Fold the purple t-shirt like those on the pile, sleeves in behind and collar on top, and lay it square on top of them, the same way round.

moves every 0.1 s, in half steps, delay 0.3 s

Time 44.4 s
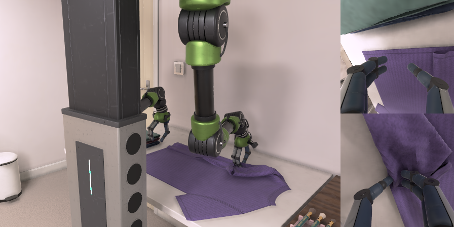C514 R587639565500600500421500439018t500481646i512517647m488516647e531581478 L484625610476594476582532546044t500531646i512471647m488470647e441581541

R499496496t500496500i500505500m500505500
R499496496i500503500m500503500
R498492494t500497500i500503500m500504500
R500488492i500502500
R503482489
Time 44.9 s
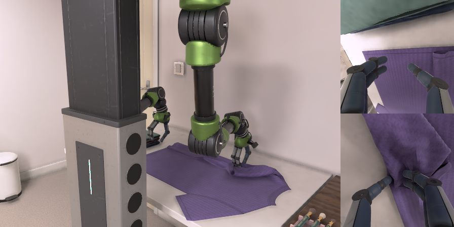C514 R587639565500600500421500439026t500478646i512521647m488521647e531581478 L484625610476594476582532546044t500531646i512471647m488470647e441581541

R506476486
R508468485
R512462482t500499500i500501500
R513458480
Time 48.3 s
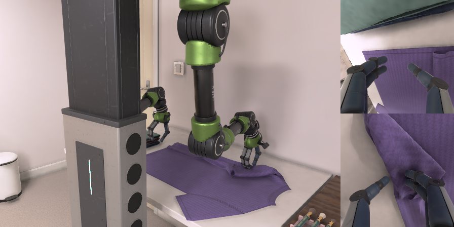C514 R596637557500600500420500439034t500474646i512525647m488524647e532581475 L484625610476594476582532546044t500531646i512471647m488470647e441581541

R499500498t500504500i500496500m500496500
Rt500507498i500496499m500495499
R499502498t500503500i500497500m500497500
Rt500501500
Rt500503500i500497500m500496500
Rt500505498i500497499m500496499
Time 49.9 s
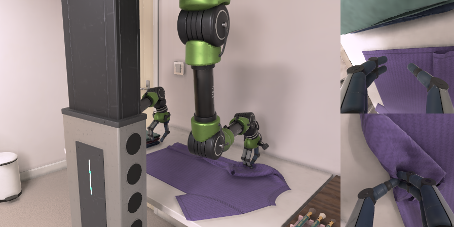C514 R596638556500600500420500439000t500496639i512507643m488507643e531581475 L484625610476594476582532546044t500531646i512471647m488470647e441581541

Ri500487494m500485493
Rt500516492
Rt500516491i500486493
R499496498
R499494496t500516491i500485493m500484492
R498488492
R495484491
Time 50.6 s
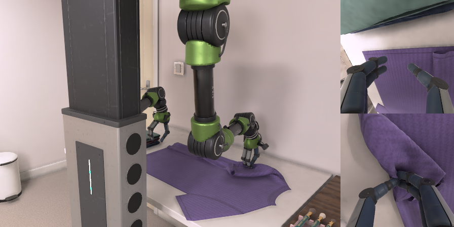C514 R595638556500600500420500439000t500497640i512507644m488507644e531581475 L484625610476594476582532546044t500531646i512471647m488470647e441581541

R494478487
R494474485500498500500
R493470483
R494468485500498500500
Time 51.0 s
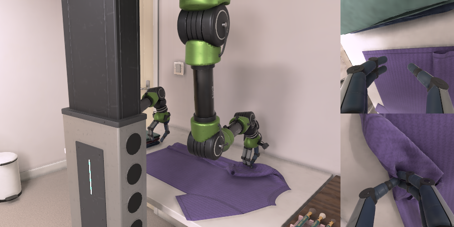C514 R595637556500600500421500439000t500497641i512507644m488507644e531581474 L484625610476594476582532546044t500531646i512471647m488470647e441581541

R494476487
hold
hold
hold
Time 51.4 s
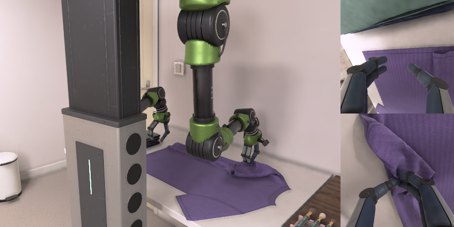C514 R594632553500600500421500439000t500497641i512507644m488507644e529582472 L484625610476594476582532546044t500531646i512471647m488470647e441581541

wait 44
R497486490502500499500
R493474483503500497500
R491466476
R490464474505500495500
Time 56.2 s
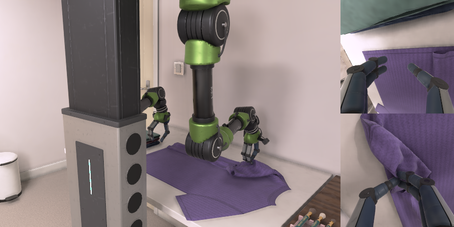C514 R594630552500600500421500438000t500497641i512507644m488507644e529582472 L484625610476594476582532546044t500531646i512471647m488470647e441581541

R492470471505502495500
R491474469505502495500
R491482467505502495500
R490486465507502494500
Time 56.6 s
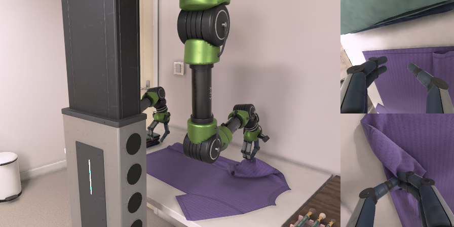C514 R593626549502600502421502438000t500497641i512507644m488507644e527582469 L484625610476594476582532546044t500531646i512471647m488470647e441581541

R490494463509502493500
R489498462508502491500
R488504458510502491500
R487506454509502489500
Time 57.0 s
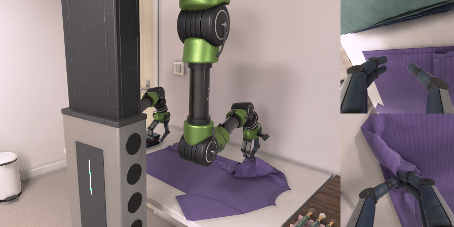C514 R591622544505600505421507440000t500497641i512507644m488507644e523582463 L484625610476594476582532546044t500531646i512471647m488470647e441581541

R488510451511502488500
R488510451511504488500
R487514454512504490500
R489514460512504490500
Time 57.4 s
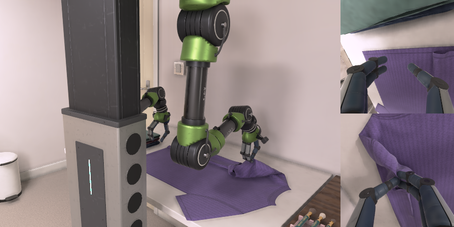C514 R590622538510599510421514441000t500497641i512507644m488507644e516581455 L484625610476594476582532546044t500531646i512471647m488470647e441581541

R490516463512502490500
R490518465512502490500
R489520468510502491500
R489522468510502491500
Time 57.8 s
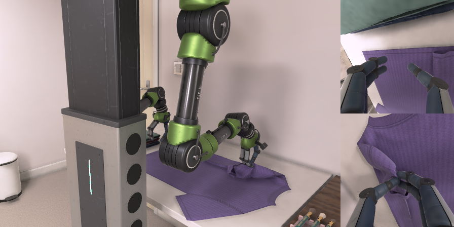C514 R588624531516597516420522444000t500497641i512507644m488507644e508579446 L484625610477594476582532546044t500531646i512471647m488470647e441581541

R490526472510502491500
R492528471510502491500
R492532473508502491500
R491534476509504493500
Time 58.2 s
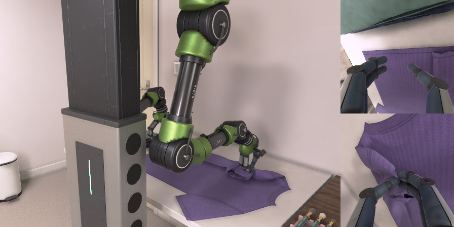C514 R586627526521595522421530446000t500497641i512507644m488507644e501576440 L484625610476594476582532546044t500531646i512471647m488470647e441581541

R492536479509502493500
R493534481509502493500t500516491
R494524487
R496512493
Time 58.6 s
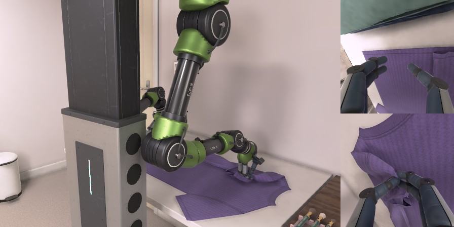C514 R585633521527593527422537449000t500497641i512507644m488507644e496573437 L484625610476594476582532546044t500531646i512471647m488470647e441581541

hold
hold
hold
hold
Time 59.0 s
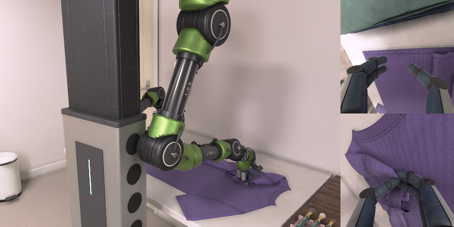C514 R584638519529591530423541451000t500497641i512507644m488507644e494572436 L484625610476594476583532546044t500531646i512471647m488470647e441581541

hold
R503502503502502499500
R509504508502504499500
R509504510
R509502508
R503502503500502500500t500510495i500489495m500488495
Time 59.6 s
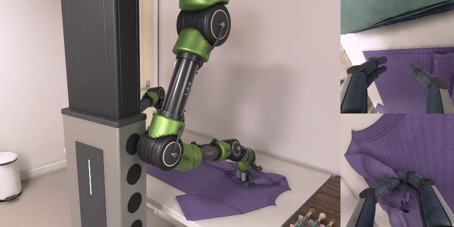C514 R584638519530591530423541452000t500497641i512507644m488507644e494572436 L484625610476594476582532546044t500531646i512471647m488470647e441581541

Rt500497502i500501500m500500499
Rt500487505i500508502m500509502
R498498499t500485505i500510502m500510502
Rt500486504i500509502m500509502
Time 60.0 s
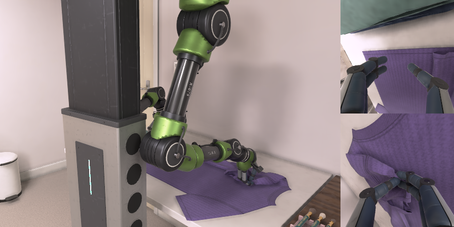C514 R586639521530590530422542453000t500497641i512507644m488507645e496573437 L484625610476594476582532546044t500531646i512471647m488470647e441581541

Rt500494501i500504501m500504501
R499498498t500499500
Rt500497499i500504500m500504500
R499496496t500496500m500505500
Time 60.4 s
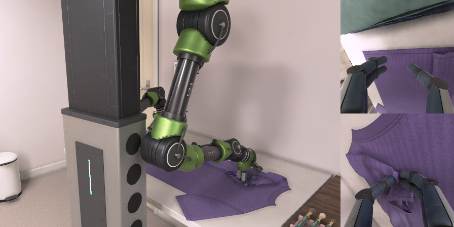C514 R586639521530590530422542454015t500483646i512515646m488515646e496573437 L484625610476594476582532546044t500531646i512471647m488470647e441581541

R496496495t500497500m500504500
R496494495t500496500i500505500m500505500
R494492493t500496500
R493486491499500502500m500503500
R492482486497502505500i500502500m500502500
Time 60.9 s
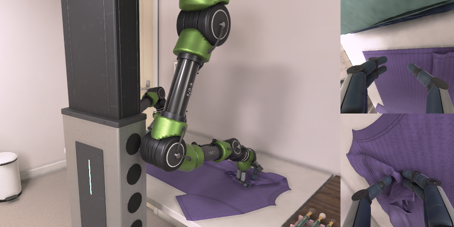C514 R586638520530590530422542454025t500479646i512520647m488520647e496573436 L484625610476594476582532546044t500531646i512471647m488470647e441581541

R491474482494502508500t500499500
R489468476493504510500
R488462474491504511500
R488462474489504513500
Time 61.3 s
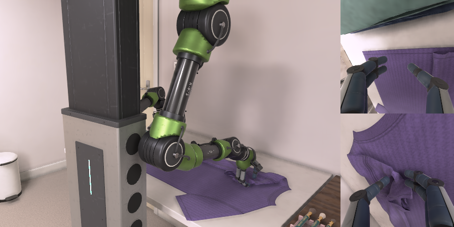C514 R585636519529591529421540454032t500475646i512524647m488524647e495572436 L484625610476594476582532546044t500531646i512471647m488470647e441581541

R492464477489504513500
R493464483491504511500
R496464485491504511500
R496466485491504511500
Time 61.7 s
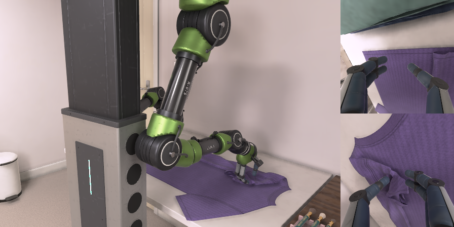C514 R583631515524594524418533454033t500474646i512524647m488524647e492572435 L484625610476594476582532546044t500531646i512471647m488470647e441581541

R496466485491504511500
R496466485492504509500
R498464486492506509500
R499464488492506509500
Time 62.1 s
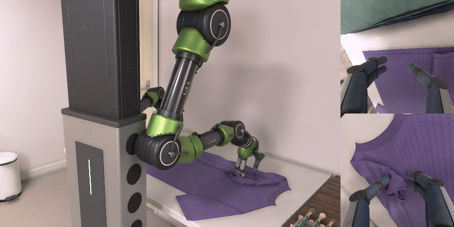C514 R582625512518597518415525454033t500474646i512524647m488524647e492572436 L484625610476594476582532546044t500531646i512471647m488470647e441581541

R501464489491506511500
R499464490491504511500
R502462491490504509500
R502464491492504509500
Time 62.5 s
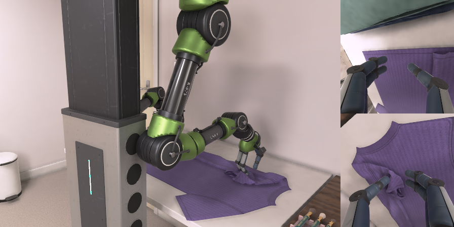C514 R581620510514598514413519455033t500474646i512524647m488524647e493573438 L484625610476594476582532546044t500531646i512471647m488470647e441581541

R502474493
hold
hold
hold
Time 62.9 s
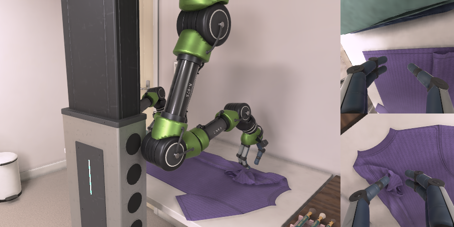C514 R581613509508599508410511457033t500474646i512524647m488524647e497575441 L484625610476594476582532546044t500531646i512471647m488470647e441581541

hold
R494510510499506502500
R489518520499512502500
R485526529497516505500
R484528532497518503500
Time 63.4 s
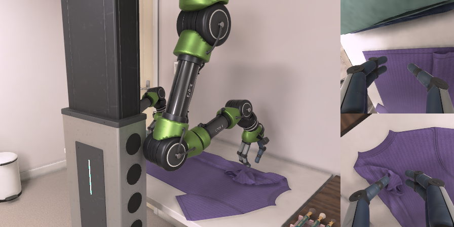C514 R581612508507600507410509458033t500474646i512524647m488524647e497575442 L484625610476594476583532546044t500531646i512471647m488470647e441581541

R486528531497518503500
R486528531497516503500
R484528532499516504500
R484528532499516504500t500501500i500499500
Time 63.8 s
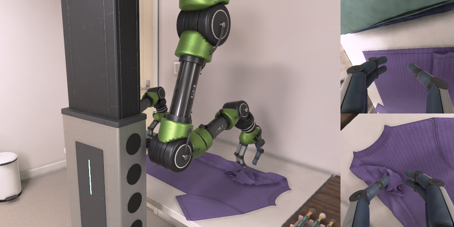C514 R580615512505600505407507464033t500474646i512524647m488524647e502577442 L484625610476594476582532546044t500531646i512471647m488470647e441581541

R484530532497518505500
R486528531497518503500
R486528531497518503500
R486528531497516503500m500499500
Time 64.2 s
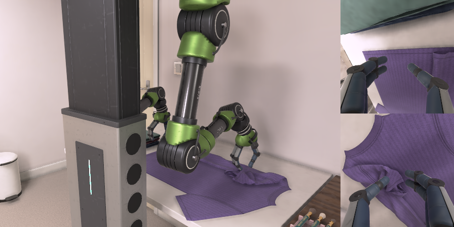C514 R578620517503600503404504473033t500474646i512524647m488524647e508578443 L484625610476594476582532546044t500531646i512471647m488470647e441581541

R484528532497516503500
R486526531497516503500
R489518520
hold
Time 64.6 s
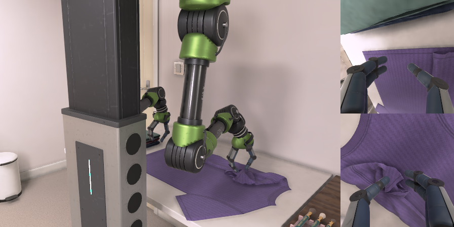C514 R575626523501600501401502484032t500475646i512524647m488524647e513580446 L484625610476594476582532546044t500531646i512471647m488470647e441581541

hold
hold
hold
R499514502502496499500
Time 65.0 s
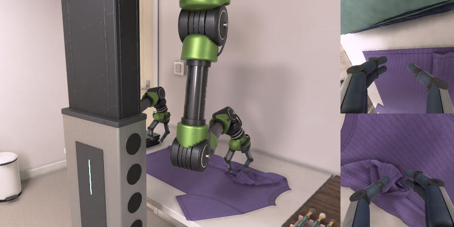C514 R573629527500600499400500491031t500475646i512524647m488523647e516581450 L484625610476594476582532546044t500531646i512471647m488470647e441581541

R500528508502494499500
R500540508502490499500
R501540510504490499500
R500536508504490499500
R500530506
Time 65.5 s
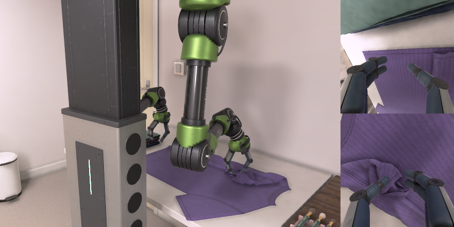C514 R573631528500600500401500490031t500475646i512524647m488523647e516581450 L484625610476594476582532546044t500531646i512471647m488470647e441581541

R499524504502494499500
R499516502
R498510501
hold
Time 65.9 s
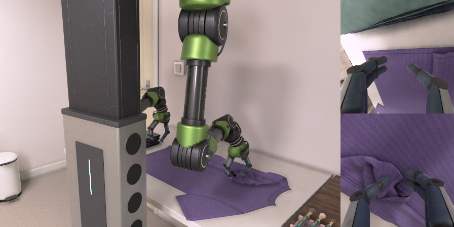C514 R573638530500600501401501484031t500475646i512524647m488523647e516580450 L484625610476594476582532546044t500531646i512471647m488470647e441581541

hold
Rt500501500i500499500
Rm500499500
R498500501t500504500i500496500m500496500
